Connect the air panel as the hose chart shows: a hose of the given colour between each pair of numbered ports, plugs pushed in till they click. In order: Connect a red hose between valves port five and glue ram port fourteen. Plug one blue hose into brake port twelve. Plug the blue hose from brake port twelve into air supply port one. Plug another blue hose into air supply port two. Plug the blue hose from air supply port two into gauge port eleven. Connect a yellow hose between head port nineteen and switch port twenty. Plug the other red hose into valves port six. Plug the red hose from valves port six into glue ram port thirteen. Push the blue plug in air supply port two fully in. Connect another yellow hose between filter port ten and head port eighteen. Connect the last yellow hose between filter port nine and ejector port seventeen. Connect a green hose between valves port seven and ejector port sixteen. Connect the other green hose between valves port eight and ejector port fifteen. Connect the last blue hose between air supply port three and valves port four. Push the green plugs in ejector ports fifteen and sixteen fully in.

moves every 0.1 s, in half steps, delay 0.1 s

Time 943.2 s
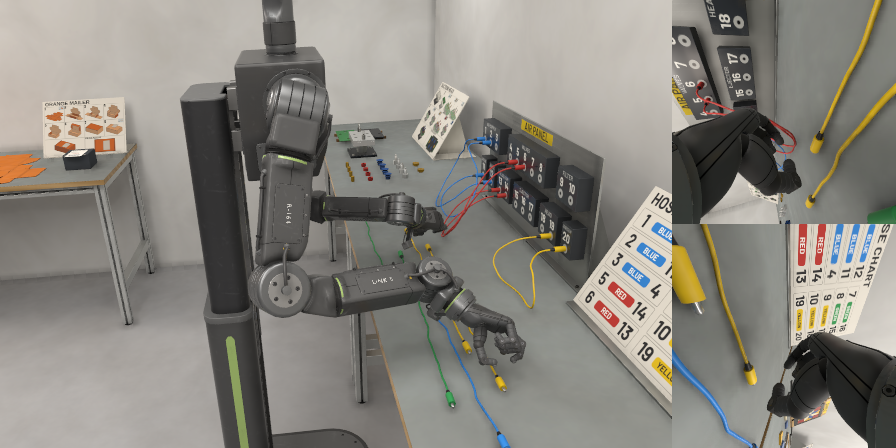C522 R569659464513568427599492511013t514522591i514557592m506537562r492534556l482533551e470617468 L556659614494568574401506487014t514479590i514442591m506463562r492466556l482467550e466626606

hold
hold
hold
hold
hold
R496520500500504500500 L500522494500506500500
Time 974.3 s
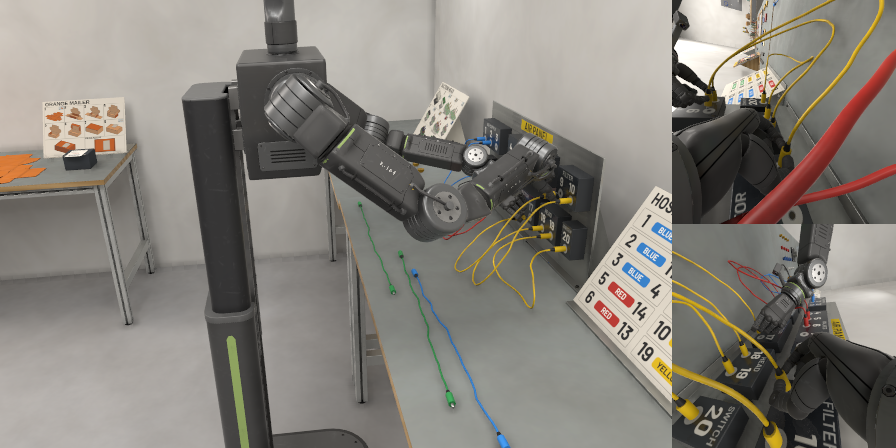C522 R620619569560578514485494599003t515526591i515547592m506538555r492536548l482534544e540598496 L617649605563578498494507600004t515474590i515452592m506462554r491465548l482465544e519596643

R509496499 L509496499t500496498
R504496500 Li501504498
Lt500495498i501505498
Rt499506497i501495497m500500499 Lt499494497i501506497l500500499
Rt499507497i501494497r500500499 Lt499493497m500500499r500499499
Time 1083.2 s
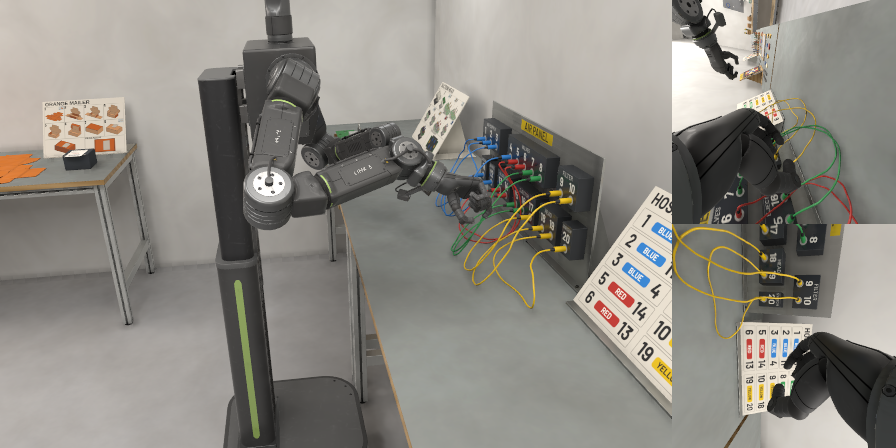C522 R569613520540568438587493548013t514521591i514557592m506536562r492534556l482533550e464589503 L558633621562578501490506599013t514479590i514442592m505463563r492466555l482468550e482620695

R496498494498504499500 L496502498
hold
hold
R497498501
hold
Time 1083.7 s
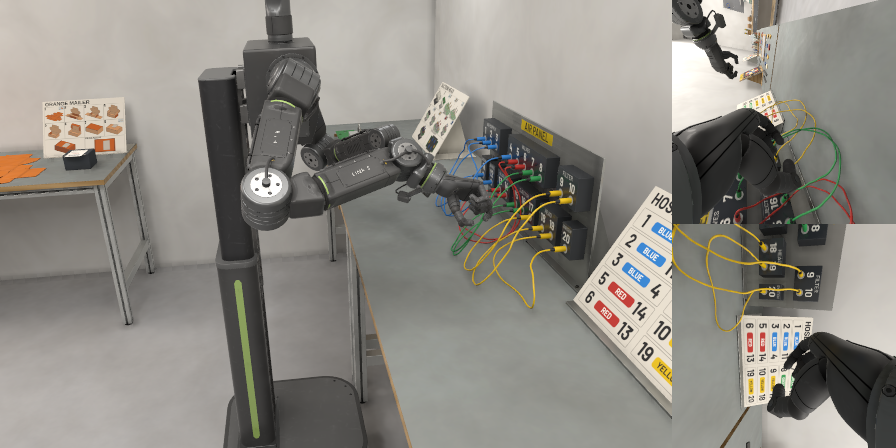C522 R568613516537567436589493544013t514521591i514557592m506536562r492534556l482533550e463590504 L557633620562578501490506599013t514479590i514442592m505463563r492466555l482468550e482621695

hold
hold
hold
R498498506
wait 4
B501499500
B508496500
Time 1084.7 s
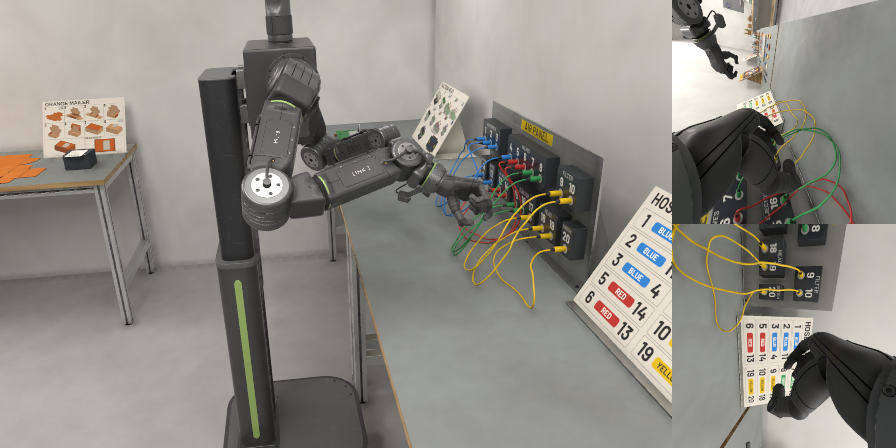C522 R568613517537567436589493544013t514521591i514557592m506536562r492534556l482533550e463590504 L557633620562578501490506599013t514479590i514442592m505463563r492466555l482468550e482621695

B518492500
B522490500
B516493500
hold
hold
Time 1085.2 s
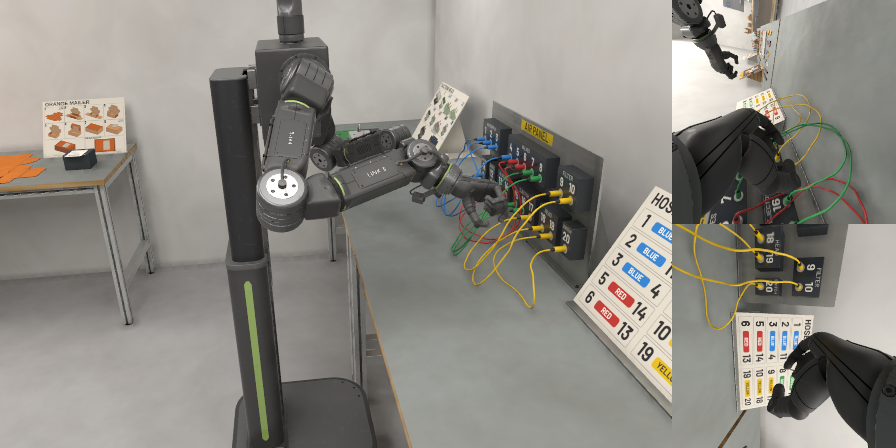C522 R577613514537567436589493544013t514521591i514557592m506536562r492534556l482533550e471590501 L566634617562579501490506599013t514479590i514442592m505463563r492466555l482468550e489621692

hold
hold
hold
hold
hold
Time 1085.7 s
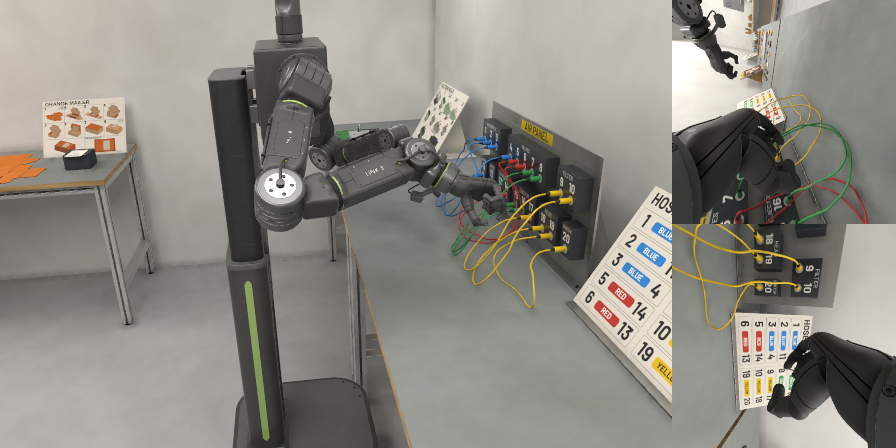C522 R575612515537567436589493544013t514521591i514557592m506536562r492534556l482533550e471590501 L564633617562578501490506599013t514479590i514442592m505463563r492466555l482468550e489621692

hold
hold
L512500503
L536506502
R502500501 L571512501
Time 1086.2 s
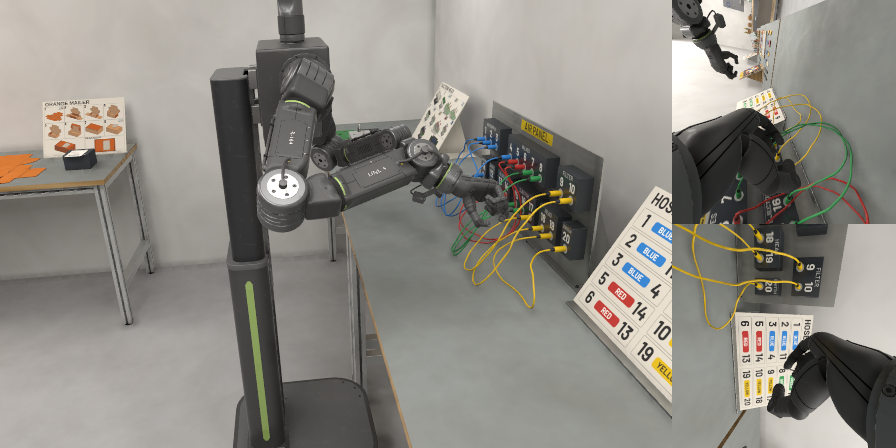C522 R575612514537567436589493544013t514521591i514557592m506536562r492534556l482533550e471590501 L565633617562578501490506599013t514479590i514442592m505463563r492466555l482468550e490620692

L597516501
L612518500
L618518503
L620518503498502499500
L620518502
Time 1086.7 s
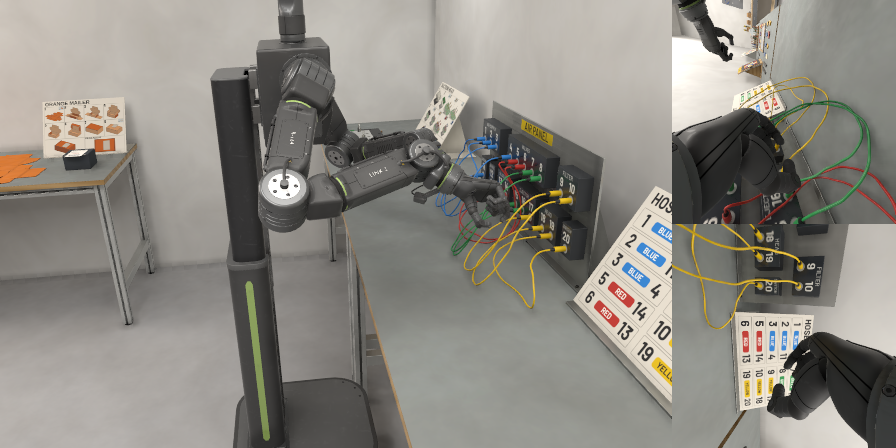C522 R576613514537567436589493544013t514521591i514557592m506536562r492534556l482533550e471590501 L581637617562579501490506599013t514479590i514442592m505463563r492466555l482468550e502617689

L616518502e578462463
L605518502
L590518502501500498500
L575518502
L555514503
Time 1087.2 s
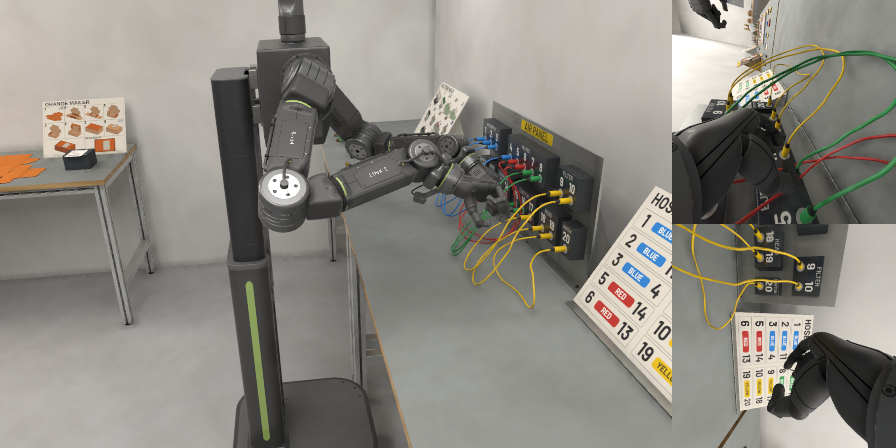C522 R576613514537567436589493544013t514521591i514557592m506536562r492534556l482533550e471590501 L606641617562579500491507599013t514479590i514442592m505463563r492466555l482468550e518610682

L537510504
L523506503
L512502503
L506500502
hold
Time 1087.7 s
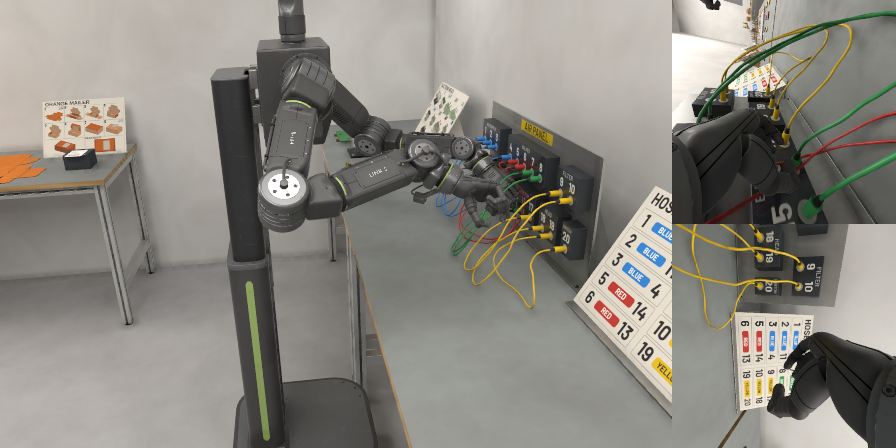C522 R576613514537567436589493544013t514521591i514557592m506536562r492534556l482533550e471590501 L614644617562578500491506599013t514479590i514442592m505463563r492466555l482468550e523606679

hold
hold
L506506502
L513514505
L517518505
L517520505
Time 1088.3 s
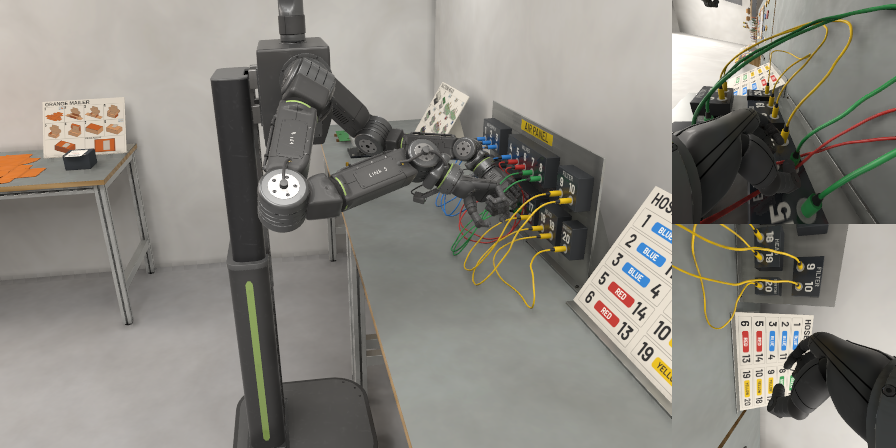C522 R576613514537567436589493544013t514521591i514557592m506536562r492534556l482533550e471590501 L615645617562578501491506599013t514479590i514442592m505463563r492466555l482468550e524605678

L514518503
L509514504
L507508503
hold
L499500502
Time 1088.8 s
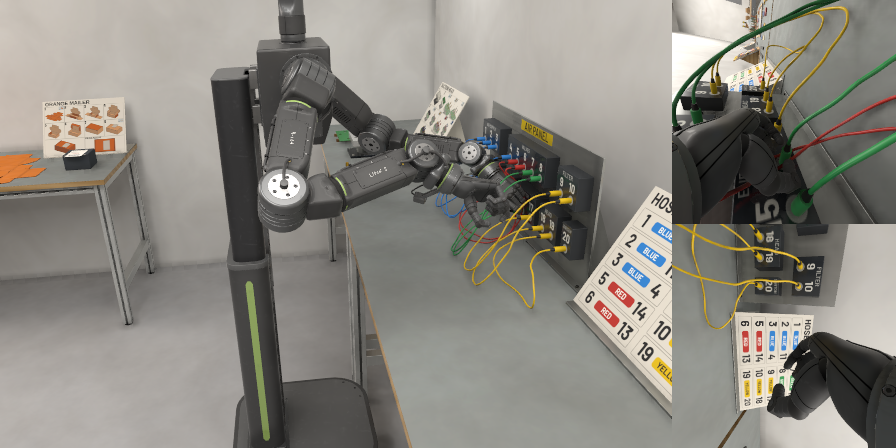C522 R576613514537567436589493544013t514521591i514557592m506536562r492534556l482533550e471590501 L618648618562578501491506599013t514479590i514442592m505463563r492466555l482468550e526603675

Ll500499500
hold
hold
Lt500496501i500505500
hold
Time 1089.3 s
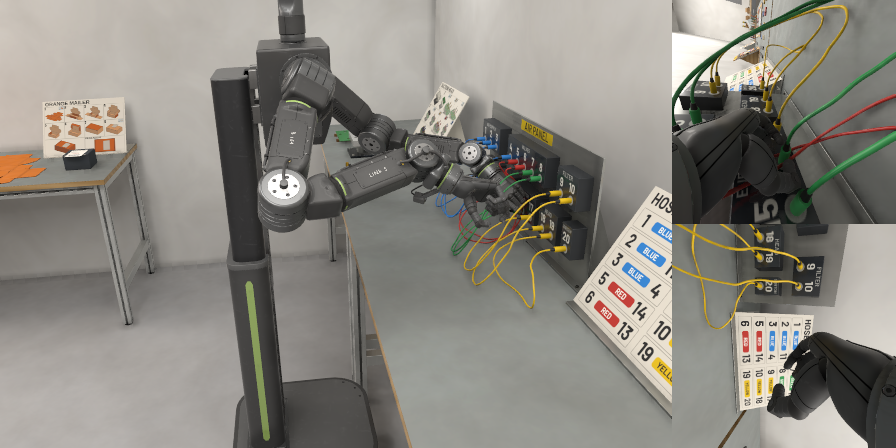C522 R576613514537567436589493544013t514521591i514557592m506536562r492534556l482533550e471590501 L618648618562578501491506599013t514479590i514442592m505463563r492466555l482467550e526603675

Li501505500
Lt501497500i501506500
Li501505500
Li500506500
Lt500497499i500501499
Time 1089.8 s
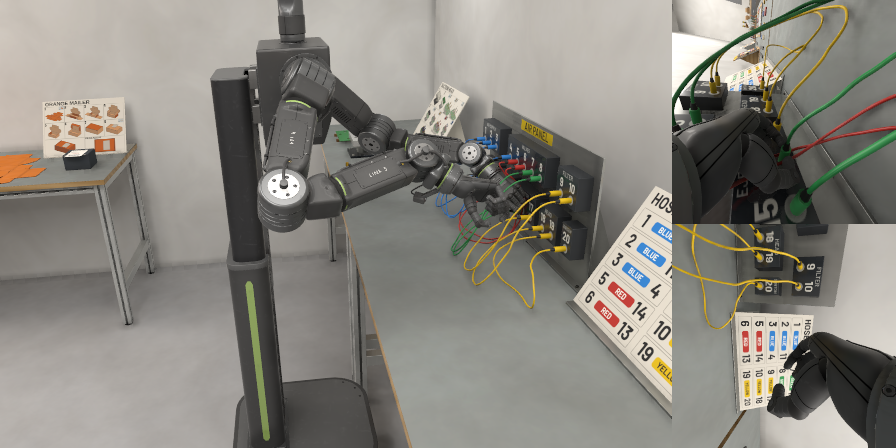C522 R576613514537567436589493544013t514521591i514557592m506536562r492534556l482533550e471590501 L618648618562578501491506599006t514475591i515449592m506463563r492466555l482467550e526603675

Lt500496499
hold
Lt500494497i501508497m500500499l500500499
Lt501487492i503515491m500500497r500500498l500500498
Lt503480487i505521486
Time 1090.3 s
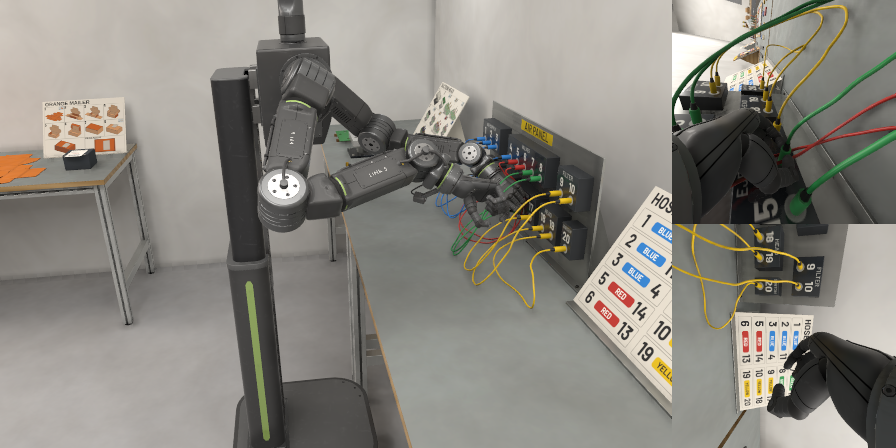C522 R576613514537567436589493544013t514521591i514557592m506536562r492534556l482533550e471590501 L618648618562578501491506599004t515473591i515450592m506463562r492466555l482467550e526603675

Lt503479487i505521485m500500497r500500498l500500498
Lt502482490i504518488m500500497r500500498l501500498
Lr500500498
Lt502481489i504519487m500500497r500500498l500500498
Lt502479487i505521485r499500498l500500498
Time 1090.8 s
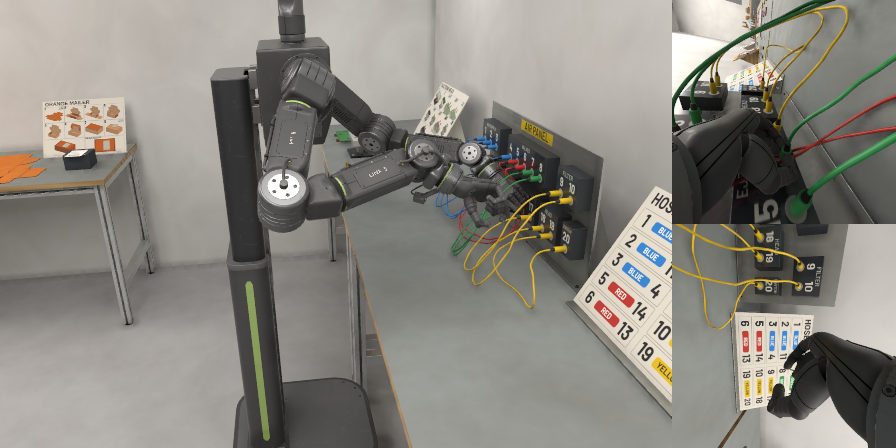C522 R576613514537567436589493544013t514521591i514557592m506536562r492534556l482533550e471590501 L618648618562578501491506599002t515472591i515452592m506463557r492466552l483467547e526603675

Lt502478486i505522484m500500497r499500498
Lr500500498l500500498
Li505522483m500500498r500499498
L501500503m500499498l500499498
L501502503
L503502503r500499499
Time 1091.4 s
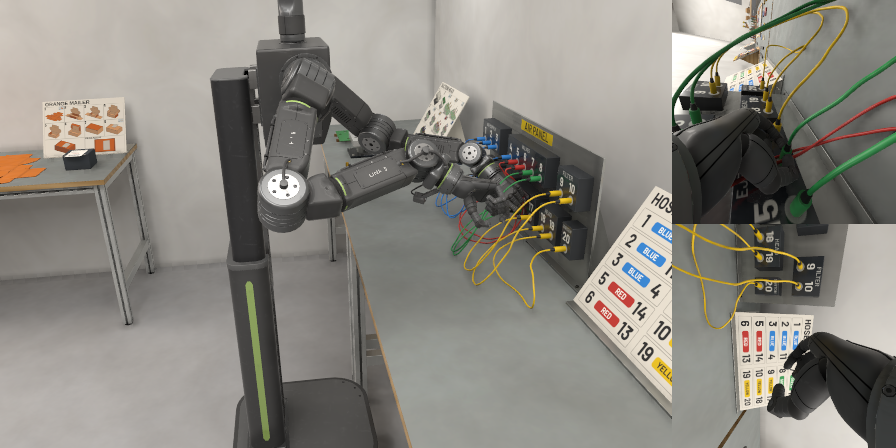C522 R576613514537567436589493544013t514521591i514557592m506536562r492534556l482533550e471590501 L618648618562578500491506599003t515472591i515452593m506462553r492465548l482466543e526603675

L507502505
L508500507
L510500508
L513500510
L513500510
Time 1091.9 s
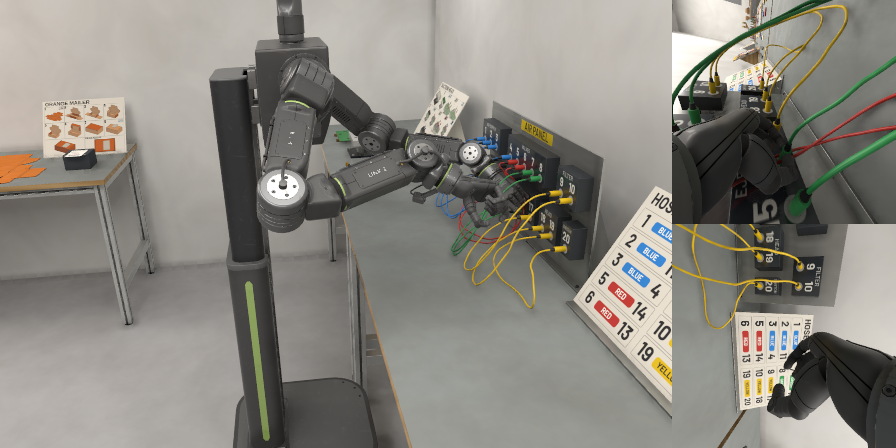C522 R575613514537567436589493544013t514521591i514557592m506536562r492534556l482533550e471590501 L619649618562578500492506599003t515472591i516452593m506462553r492465548l482466543e527603675

L516500509
L518502509
hold
hold
L510500506
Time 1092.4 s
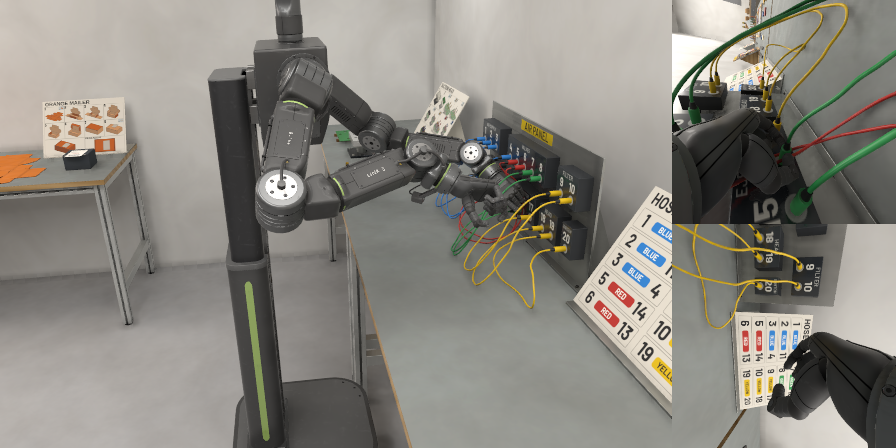C522 R575612514537567436589493544013t514521591i514557592m506536562r492534556l482533550e471590501 L619648618563578500492506599002t516472590i516451593m506462553r492465548l482466543e528602674

L503500503
L500500504
hold
L500500504
hold
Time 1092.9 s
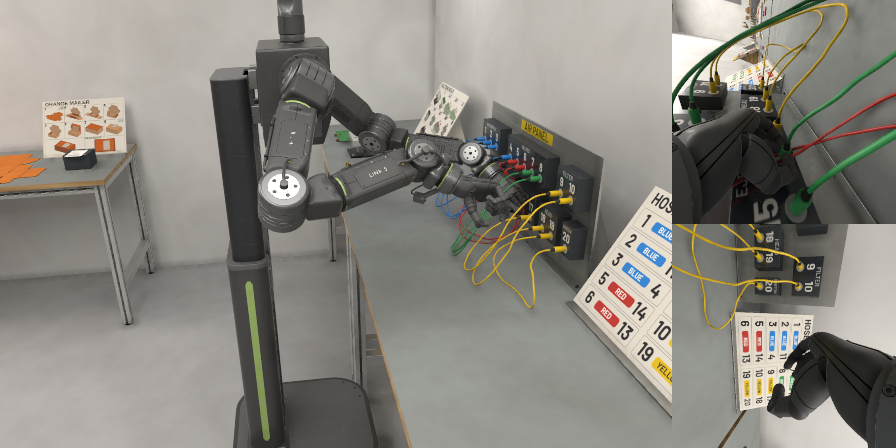C522 R576613514537567436589493544013t514521591i514557592m506536562r492534556l482533550e472590501 L619648618563578501491506599002t516472590i515452593m506462553r492465548l482466543e527603675

hold
Lr500499499l500499500
Lt501483490i504518487m500501502r500500501l500500501
Lt499494496i501505494m500501505r500502502l500501503
Lt498505500i499494498m500501506r500501505l500502506
Lt498507501i499491499m500500505r500501504l500501504
Lt499508501i499491499m500500505l500501504
Lt499505501i499494500r500500502l500500503
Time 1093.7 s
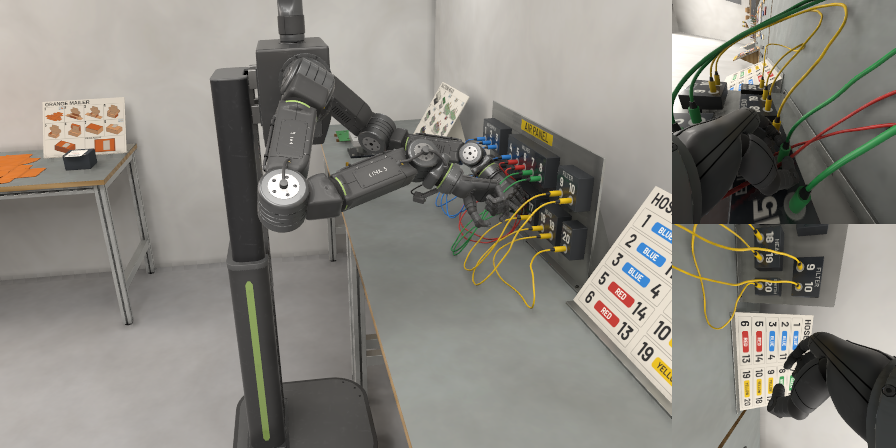C522 R576613514537567436589493544013t514521591i514557592m506536562r492534556l482533550e471590501 L619649618563578501491506599010t514476590i514445592m506463559r492466552l483467547e527603675

Lt500501500i500499500l500500504
Lr500500502l499500504
L497494501l499500504
L491486501r500500502l499499504
L480474502
L471462508l499499502
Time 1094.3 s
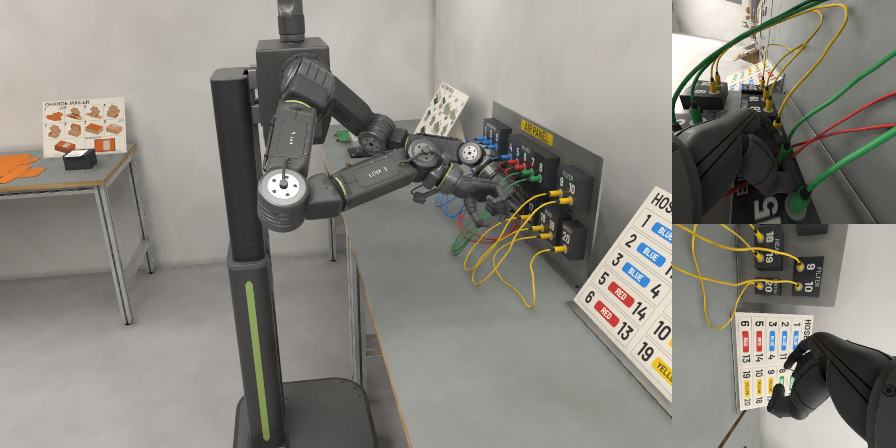C522 R576613514537567436589493544013t514521591i514557592m506536562r492534556l482533550e471590501 L619648618563578501491506599013t514479591i514442591m506463562r492466555l482468551e526603675

L464458520
L464462535l500500499
L473478550
L486494555
L497506550l500500498
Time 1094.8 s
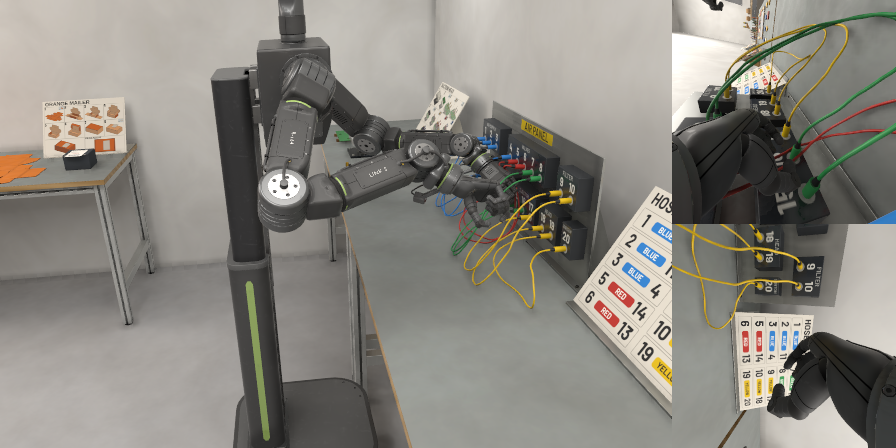C522 R576613514537567436589493544013t514521591i514557592m506536562r492534556l482533550e471590501 L613641622562578501491506599013t514479591i514442591m506463562r492466556l482467552e522606683

L501508539
L501508529
L501506520
hold
hold
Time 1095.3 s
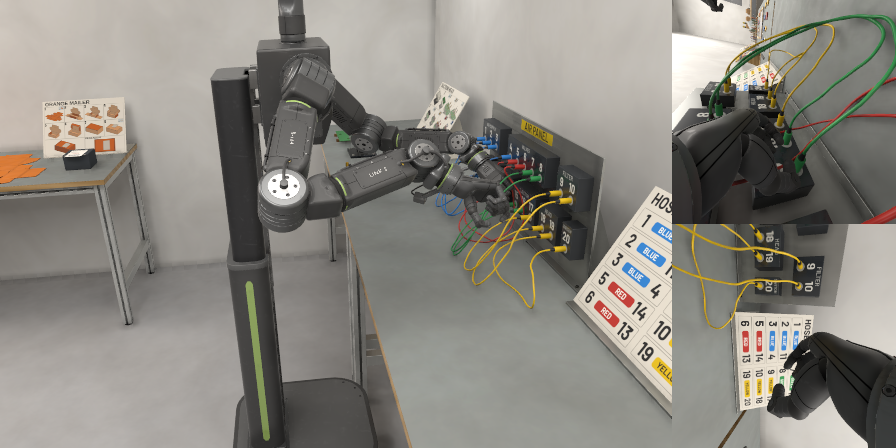C522 R576613514537567436589493544013t514521591i514557592m506536562r492534556l482533550e471590501 L613643629562578501491506599013t514479591i514442591m506463562r492466556l482467550e521606688

hold
hold
hold
hold
hold
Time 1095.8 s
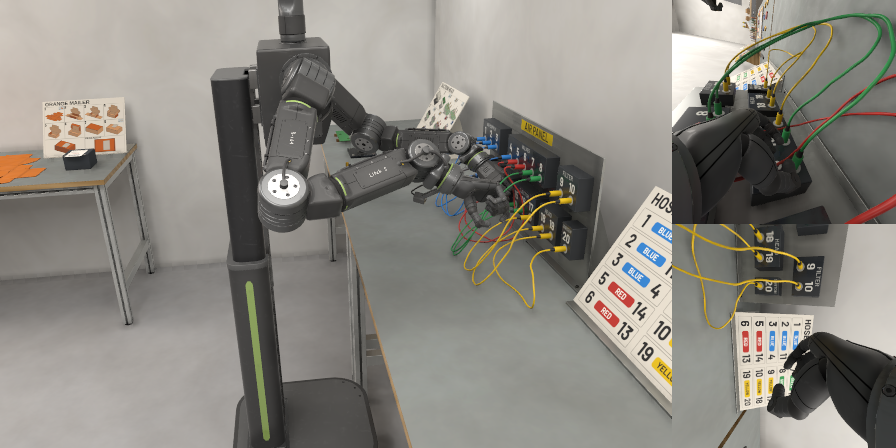C522 R576613514537567436589493544013t514521591i514557592m506536562r492534556l482533550e471590501 L613643630562578501491506599013t514479591i514442591m506463562r492466556l482467550e521606688

hold
hold
hold
hold
L503506503
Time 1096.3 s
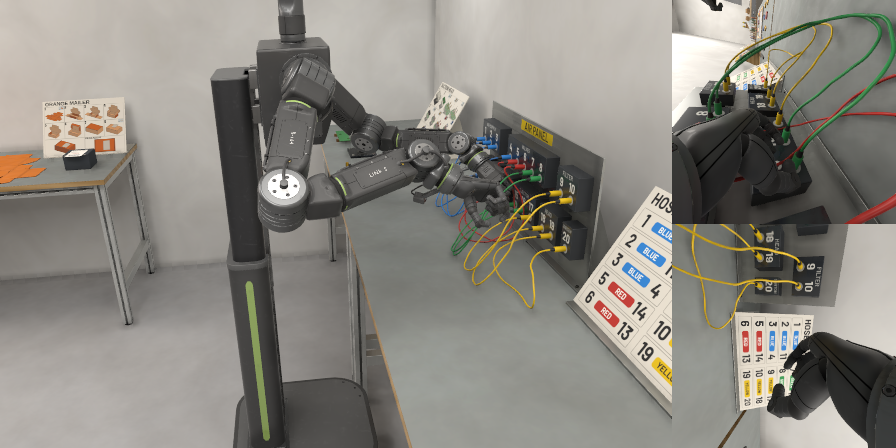C522 R576613514537567436589493544013t514521591i514557592m506536562r492534556l482533550e471590501 L613643630562578501491506599013t514479591i514442591m506463562r492466556l482467550e521606688

L509516504
L514522503
L514522503
L512520503
L510514502
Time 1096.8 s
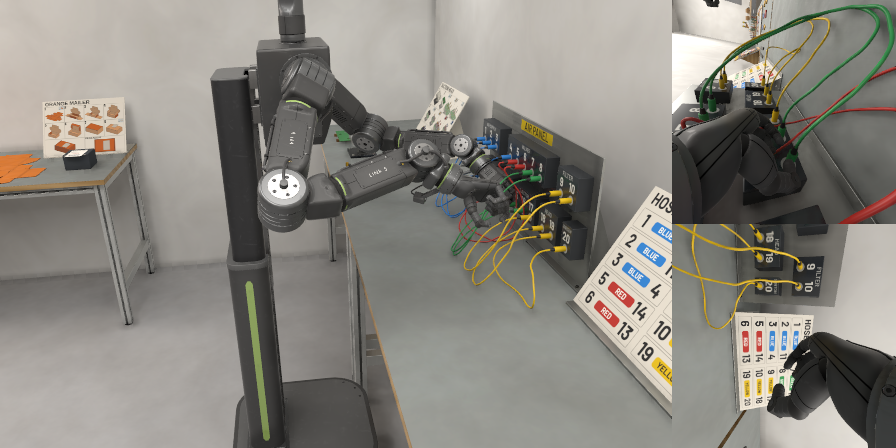C522 R576613514537567436589493544013t514521591i514557592m506536562r492534556l482533550e471590501 L615646630562578501491506599013t514479591i514442591m506463562r492466556l482467550e522605686

L506508502
hold
hold
Ll501500500
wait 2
Lt500495500i500505500
hold
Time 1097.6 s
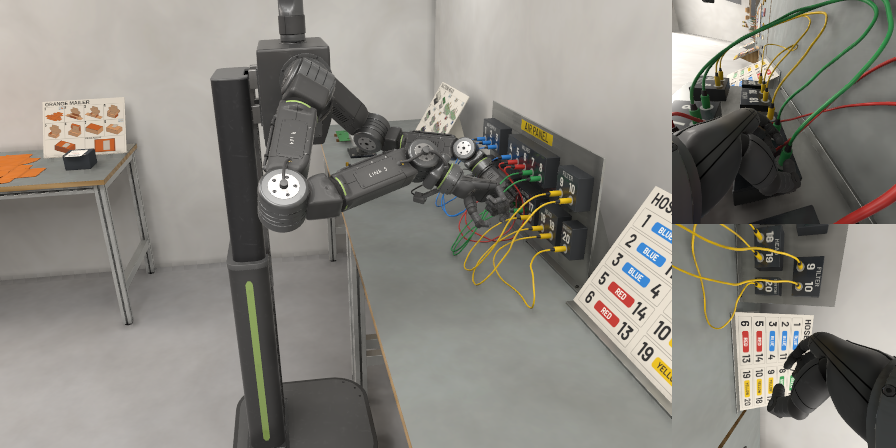C522 R576613514537567436589493544013t514521591i514557592m506536562r492534556l482533550e471590501 L617648631562578501491506599013t514479591i514442591m506463562r492466556l482467550e523605685

Li501505500
Li501505500
Li501505500
Lt500499500i500505500
Lt500498500i500505500
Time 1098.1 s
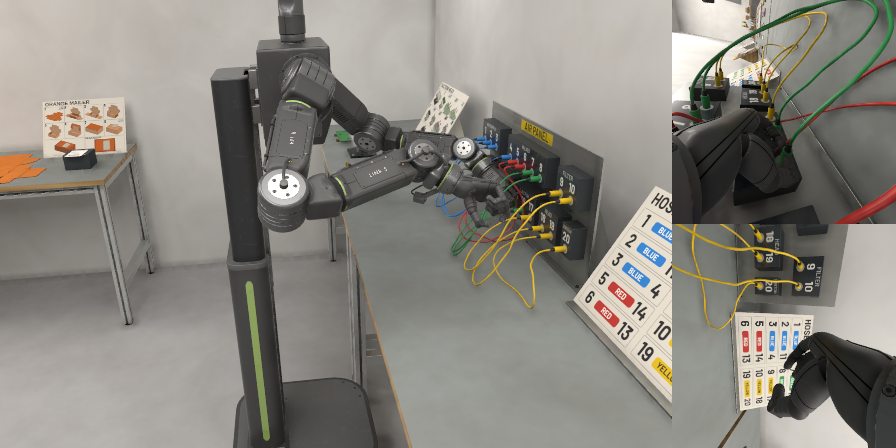C522 R576613514537567436589493544013t514521591i514557592m506536562r492534556l482533550e471590501 L617648631562578501491506599004t514474591i515450592m506463562r492466556l483467550e523605685

Lt501497500i500499500
Lt501497498i501505497
Lt502488493i503513492m500500498r500500498l500500498
Lt503481488i504520486m500500497
Lt503479487i505521485r500500497l500500498
Lm500500497l500500498
Li505521484r499500498
Lt503478486m500500497r499500498l500500498
hold
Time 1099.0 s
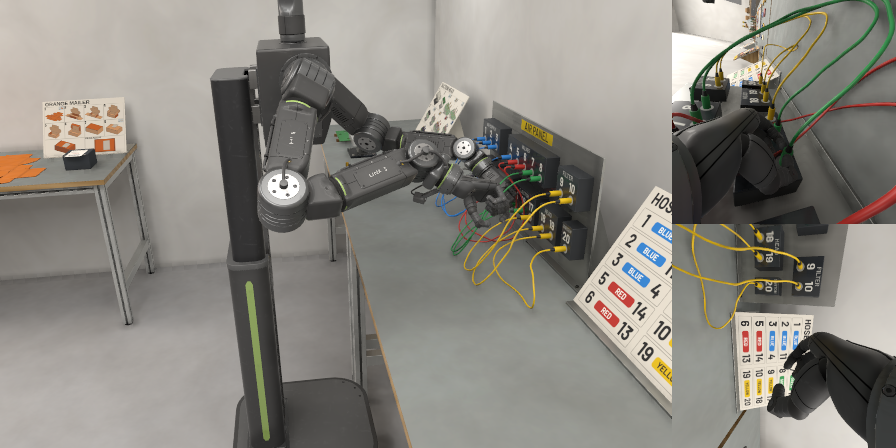C522 R576613514537567436589493544013t514521591i514557592m506536562r492534556l482533550e471590501 L617648630562578501491506599002t514472591i515452592m506463557r492466552l482467547e523605685

Lt502483490i503516489m499500500
Lt501494497i501504496m500500504r500500502l500500501
Lt500503500i499495499m500500505r500501503
Lt500504500i499493499m500500505
Lt500505500i499493500r500500502l500500501
Lt500503500i499497500l500500502
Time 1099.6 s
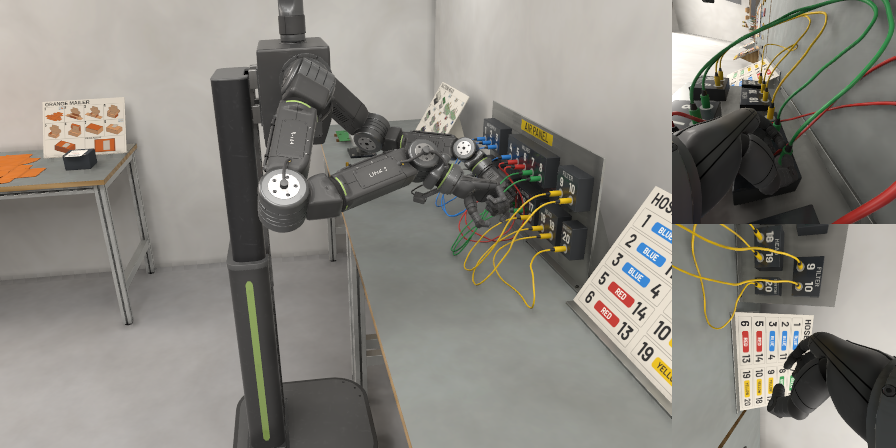C522 R576613514537567436589493544013t514521591i514557592m506536562r492534556l482533550e471590501 L617648631562578501491506599005t514474591i515448591m506463561r491467554l482467547e523605685

Lt500501500
Lt500499500i500501500r500500501l501500503
Lt500499500r500500501
L497500501l501500502
L499502502
L499504502
hold
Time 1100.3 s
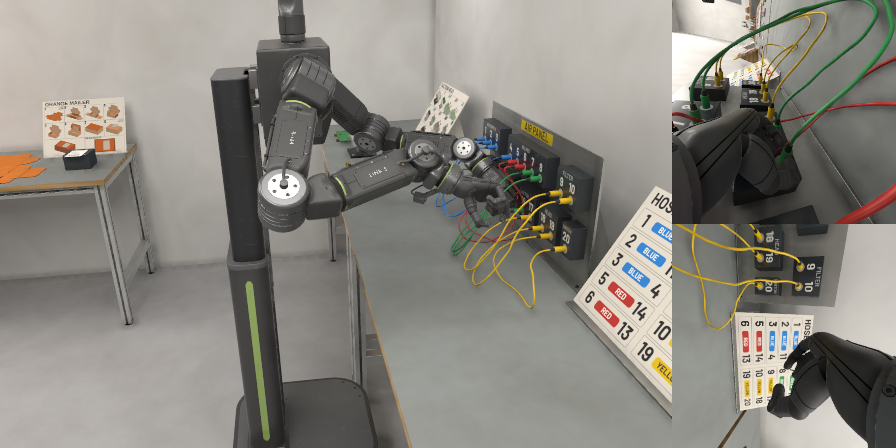C522 R576613514537567436589493544013t514521591i514557592m506536562r492534556l482533550e471590501 L617648631562578501491506599009t514476591i515445592m505463562r491467556l482467551e523605685

hold
Ll500501500
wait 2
Lt500496500i501505500l500500499
hold
Li500505500
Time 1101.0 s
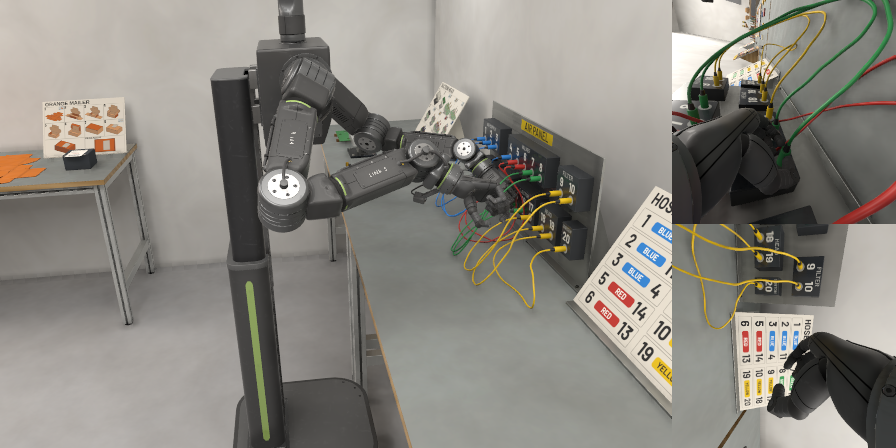C522 R576613514537567436589493544013t514521591i514557592m506536562r492534556l482533550e471590501 L617649631562578501491506599006t514474591i515448592m505463562r491467556l482468550e523605684

Lt500502500i500505500
Lt500499498i500504498
Lt501489494i502511493m500500498r500500498l500499498
Lt503480489i504518487m500500497l501500498
Lt503479488i504519486r500500497l501500498
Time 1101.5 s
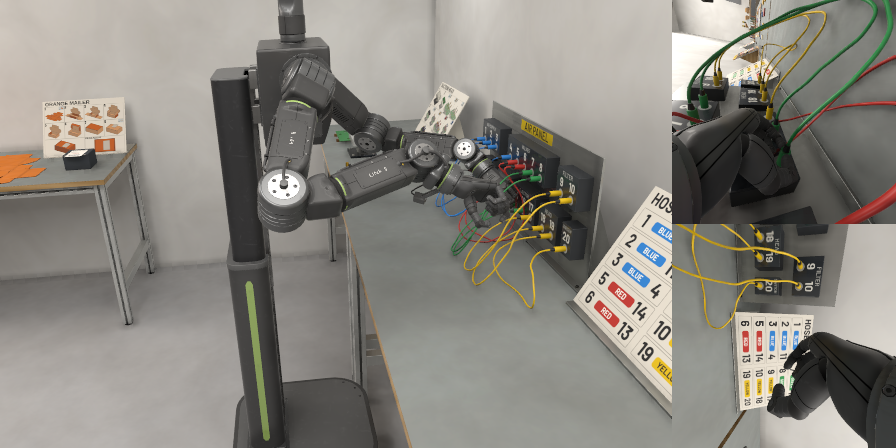C522 R576613514537567436589493544013t514521591i514557592m506536562r492534556l482533550e471590501 L617649630562578501491506599003t514473590i515451591m505463561r492467555l482467549e523605684

Lm500500497l501499498
Lt503481489i504518487r500500498l501500498
Lt502486492i503515491m500500497r500500498l500500498
Lt501490495i502511494r500500498l500500498
Lm500500497r500500498
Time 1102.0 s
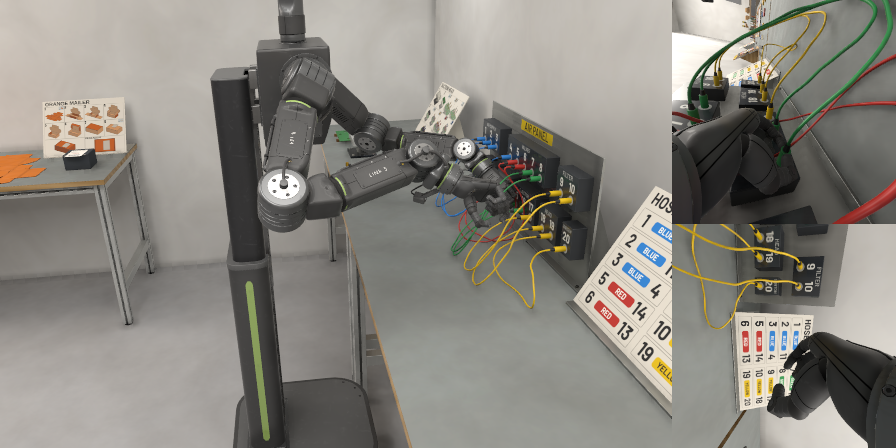C522 R576613514537567436589493544013t514521591i514557592m506536562r492534556l482533550e471590501 L617649630562578501491506599002t514472590i515451592m505463557r492467551l482467546e523605684

Lr500500498l500499498
Lt501489495i498511494m500500498r500499498
Lt501487493i497512492m500499498
L498498499t502485492i499514491r500499499l500499499
L500496500t503483491i502516489r500499499
